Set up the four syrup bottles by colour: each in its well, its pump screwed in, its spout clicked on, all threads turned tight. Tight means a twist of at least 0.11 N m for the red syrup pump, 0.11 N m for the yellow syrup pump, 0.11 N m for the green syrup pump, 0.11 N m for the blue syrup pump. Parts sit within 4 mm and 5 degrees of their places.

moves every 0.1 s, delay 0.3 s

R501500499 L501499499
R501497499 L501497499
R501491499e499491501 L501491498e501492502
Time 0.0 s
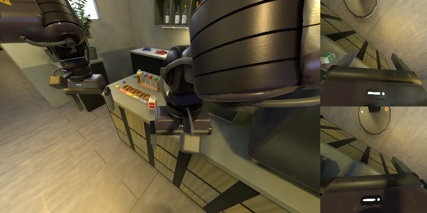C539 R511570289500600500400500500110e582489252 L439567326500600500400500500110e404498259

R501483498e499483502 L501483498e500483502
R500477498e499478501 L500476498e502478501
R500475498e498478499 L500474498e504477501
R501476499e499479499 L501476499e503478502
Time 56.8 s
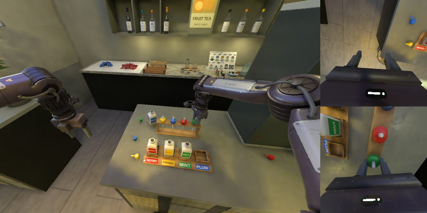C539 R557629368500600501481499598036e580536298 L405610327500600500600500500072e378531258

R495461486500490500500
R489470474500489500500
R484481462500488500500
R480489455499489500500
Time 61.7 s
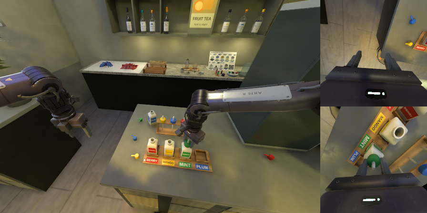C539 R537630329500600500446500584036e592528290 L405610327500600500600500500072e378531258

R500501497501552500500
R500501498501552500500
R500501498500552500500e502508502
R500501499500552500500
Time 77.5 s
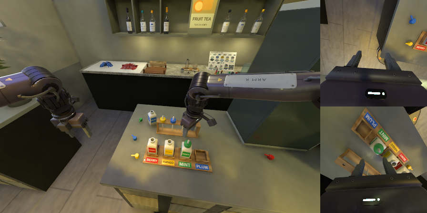C539 R537616338500600500431499427054e591524289 L405610327500600500600500500072e378531259

R503499546501450500500
R503501542501452500500
R502506529501460500500
R502510515501471500500e482516509
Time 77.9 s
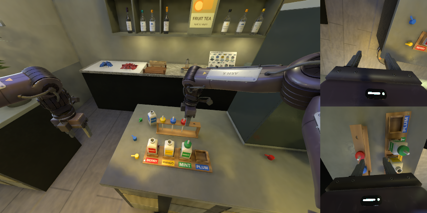C539 R538616359500600499499499400054e577524295 L405610327500600500600500500072e378531258

R503508504501483500500e493514507
R503504499
R502501498500499500500
hold
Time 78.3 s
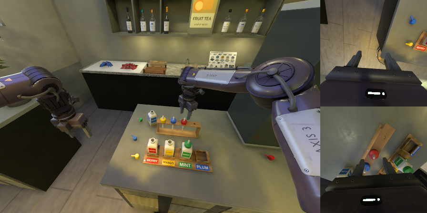C539 R538619371500600499550499414054e564528299 L405610327500600500600500500072e379531258

hold
hold
hold
hold
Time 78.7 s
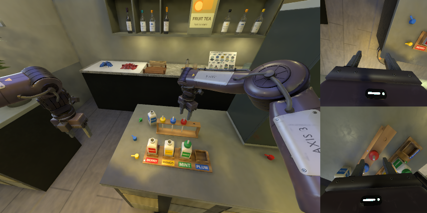C539 R538620371501600499553499415054e563529300 L405610327500600500600500500072e378531258

hold
R502500497
hold
hold
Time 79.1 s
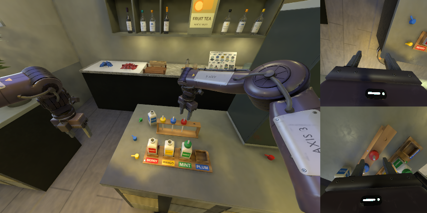C539 R538620371501600499553499415054e563529300 L405610327500600500600500500072e378531258

hold
R502508498
R502517497e503518505
R502524497e505526507
R503526498e503527507
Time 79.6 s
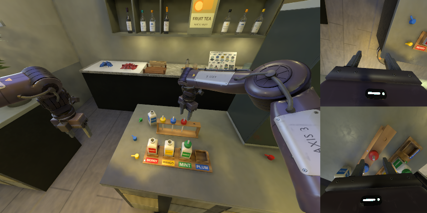C539 R539620371501600499553499415054e564529300 L405610327500600500600500500072e378531258

R502522497e501522505
R501514497e499515503
R501505498
hold
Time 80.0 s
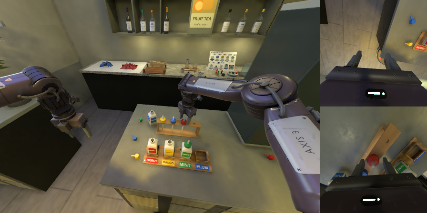C539 R539631370500600499553499415054e566538302 L405610327500600500600500500072e378531258

hold
R501500498501500501474
hold
R502499498500500500500
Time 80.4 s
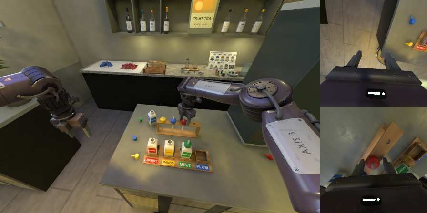C539 R539633370501600499553499415054e567541303 L405610327500600500600500500072e378531258

hold
hold
hold
hold
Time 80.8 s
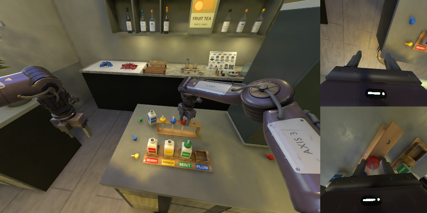C539 R539633370500600500553500415041e567541303 L405610327500600500600500500072e378531258

hold
R502490498500490500490
R501478498500478500500
R501465498500465500500
R501456498500455500500e491476494
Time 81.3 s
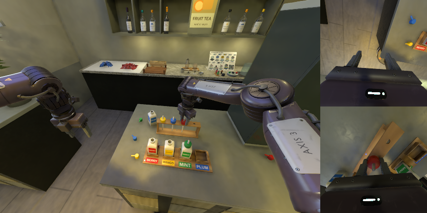C539 R539633370500600500553500415036e567541303 L405610327500600500600500500072e378531258

R501451498500451500500
R499453497500449500500
R491462491500448500500e487478491
R483473484499449500500e490483492
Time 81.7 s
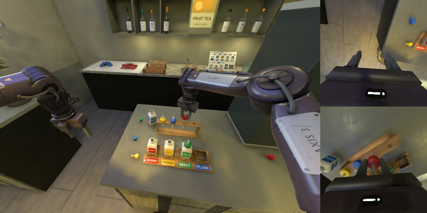C539 R539619370500600500587500451036e566531300 L405610327500600500600500500072e378531258

R475483479499448500500e492485492
R469489475500447500500e493486493
R465494472500448500500e493490494
R463496471500448501500e490490494
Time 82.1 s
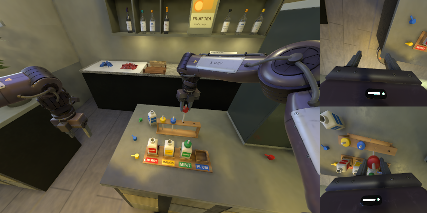C539 R535603367501600500596499527036e563520296 L405610327500600500600500500072e378531258

R461498470499447501500
R461498469499447500500
R461499469500448500500
R462500470500448501500
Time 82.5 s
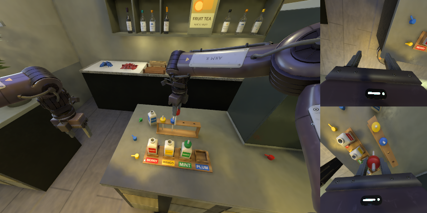C539 R519599356500600500547499588036e561513292 L405610327500600500600500500072e378531258

R463500471500449501500
R466501473500453501500
R476504480500463500500
R486506488500475500500
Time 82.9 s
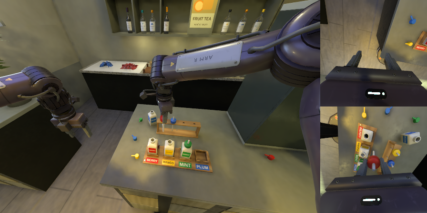C539 R502599343501600500468500595036e553507287 L405610327500600500600500500072e379531258

R495505494499488500500
hold
R502500499500500501500
hold
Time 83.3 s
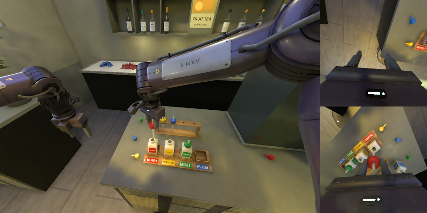C539 R490601335500600501422500562036e546504284 L405610327500600500600500500072e379531259

hold
hold
hold
hold
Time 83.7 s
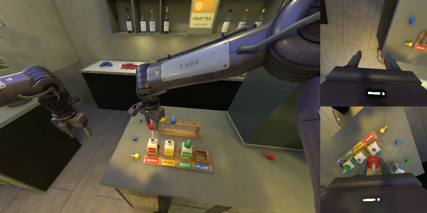C539 R489602334500600500420500560036e546504283 L405610327500600500600500500072e379531258

hold
hold
hold
hold
R500499499
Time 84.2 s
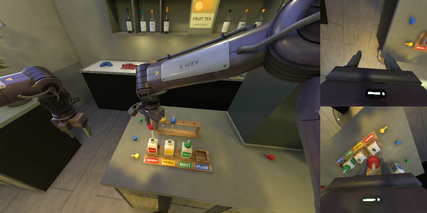C539 R489602334500600500420500560036e546504284 L405610327500600500600500500072e379531258

hold
hold
hold
R501508498
R500517498
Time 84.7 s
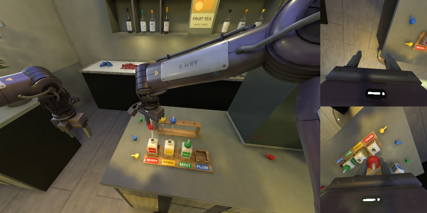C539 R489602334500600500420500560036e546504284 L405610327500600500600500500072e379531259

R500528499
R501537499
R501540498
R501537498e495523516
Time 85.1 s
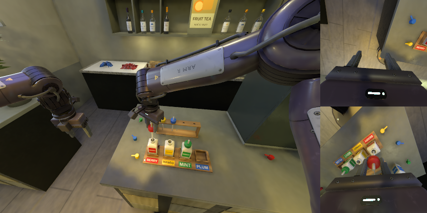C539 R489607334500600500420500560036e545506285 L405610327500600500600500500072e379531259

R501528499e499522515
R502518499e499517511
R502511499
R501507498
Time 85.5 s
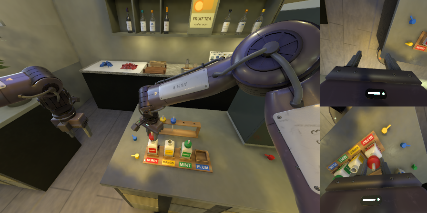C539 R489624334500600500420500560036e544514291 L405610327500600500600500500072e379531258

R501503498
hold
hold
R501502499
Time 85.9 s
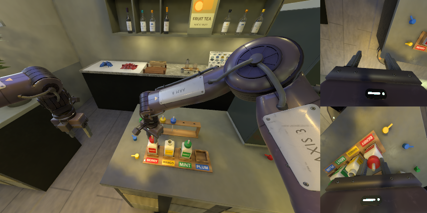C539 R489629334500600500420500560036e544519295 L405610327500600500600500500072e379531258

R501504499500504500500
R501503499500523500500
R501501499500543500500
R501501500500552500500
R501501500500553500500
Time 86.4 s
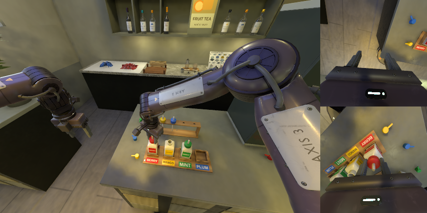C539 R489630334500600500421500562036e544520295 L405610327500600500600500500072e379531258

R501501500500553500500
R501501499501554500500
R501501499501554500500
R501501499500554500500
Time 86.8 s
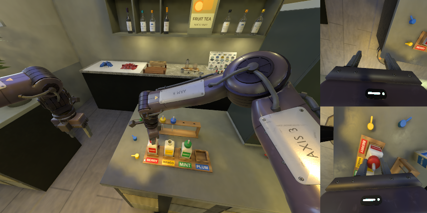C539 R489630334500600500481500598036e547526299 L405610327500600500600500500072e379531259

R501501500500554500500
R501501499500554501500
R502501499500554501500e503513504
R501501499500554500500e499505501
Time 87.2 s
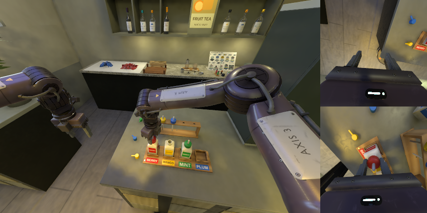C539 R489630334501600500559500581036e550533302 L405610327500600500600500500072e379531259

R501501499500554500500e497502500
R501501499500554500500e498504501
R501501499500554500500e499501500
R502501499500554500500e500501500
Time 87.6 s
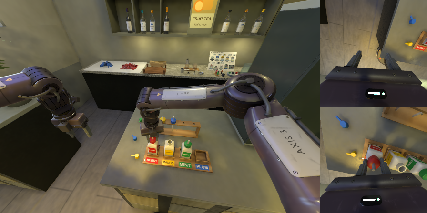C539 R489631335500600500599500513036e552537303 L405610327500600500600500500072e378531259

R502501498500554500500e499504501
R501501498500554500500e500501500
R501501498500554500500e500501500
R501501498500554500500e498501500
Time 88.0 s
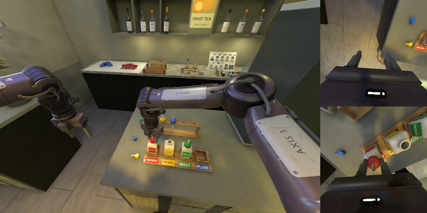C539 R489631335500600500577499436036e553537303 L405610327500600500600500500072e379531259

R501501498500554500500e498504501
R501501498500554500500e498501500
R501501498500554500500e497500500
R500501498500554500500e498504501
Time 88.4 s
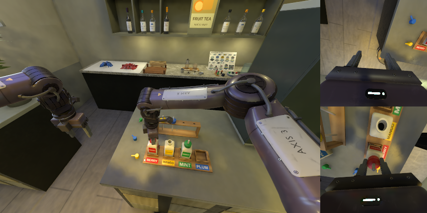C539 R489631334500600500506500400036e553537303 L405610327500600500600500500072e379531259

R500501498500554500500e498504501
R500501498500550500500e498502500
R501501498500532500500
hold
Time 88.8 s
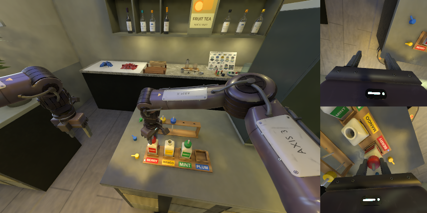C539 R489631334500600500431500427036e553538303 L405610327500600500600500500072e379531259

hold
hold
R501499499
hold
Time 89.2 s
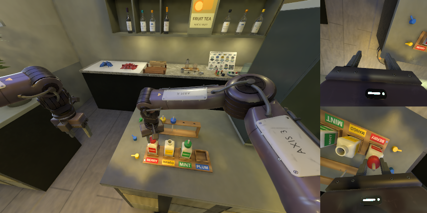C539 R489631334500600500405500468036e553538303 L405610327500600500600500500072e379531259

hold
hold
R501499498500500500510
hold
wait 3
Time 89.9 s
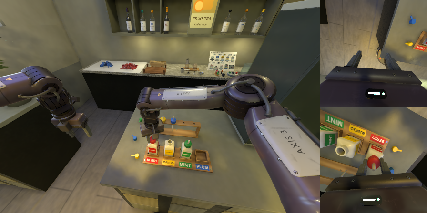C539 R489631334500600500405500468036e553538303 L405610327500600500600500500072e379531258

hold
R501500499501492501500
R501501499501470501500
R502501499500453500500
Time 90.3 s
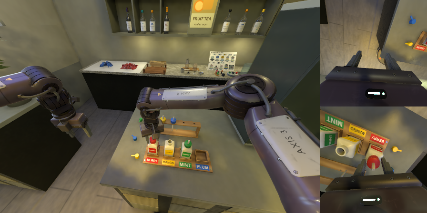C539 R489631334500600500405500468046e553538303 L405610327500600500600500500072e379531258

R502500499500447500500e490485495
R501499499500446500500
R501499499500445500500
R502500499500445500500
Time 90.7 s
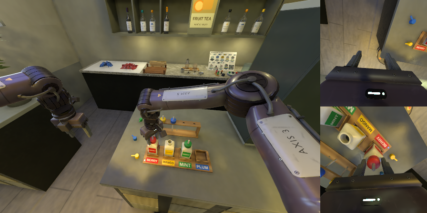C539 R489631334500600500433500426046e553536303 L405610327500600500600500500072e378531258

R502500500500446500500e489486493
R501499500500446500500
R501499499500446500500
R501499499500446500500
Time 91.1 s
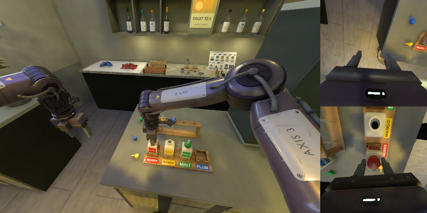C539 R490631334500600500510500401046e550529300 L405610327500600500600500500072e379531258

R501499499500446501500e495497498
R500499499500446501500e500504502
R501500499500445500500e498504502
R501500499500445500500e496501500
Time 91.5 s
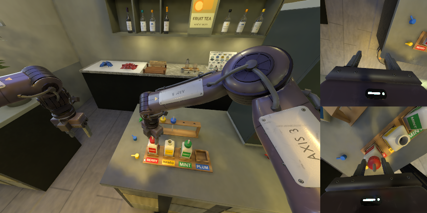C539 R489631335501600499580499440046e545523297 L405609327500600500600500500072e379531258

R500499498500446500500e497501500
R500499498501446500500e499503501
R501499498500446501500e499503501
R501499498500446500500e497501500
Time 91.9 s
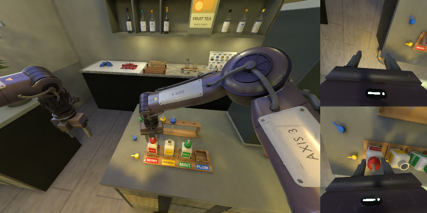C539 R489631335500600499598500520046e545523297 L405610327500600500600500500072e379531258

R501499499500445500500e496501500
R501500498500446500500e497501500
R501500498500446500500e498501500
R501499498500445500500e499503501
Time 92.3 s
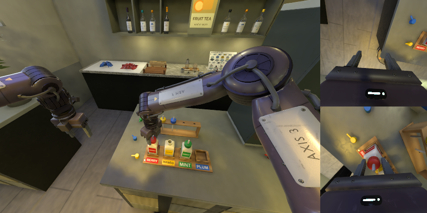C539 R489631334501600500552500586046e545523297 L405610327500600500600500500072e379531258

R501499499500445500500e499502501
R502499499500446500500e497500500
R502499498500446500500
R501500498500446500500
